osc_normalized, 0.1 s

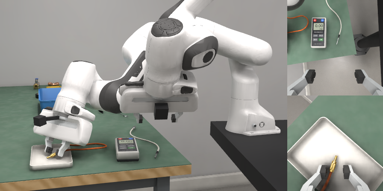R 783 80 22, 31 37 -88, 77 -63 0, 32. L 494 193 146, 1 -49 -87, -100 -2 0, 80. Camera 622 1207 418, -9 -98 -20, -100 9 1

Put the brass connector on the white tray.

[-0.005, -0.002, 0.011, 0.000, 0.000, 0.000, 0.21, 0.000, 0.000, 0.000, 0.000, 0.000, 0.000, -1.00]
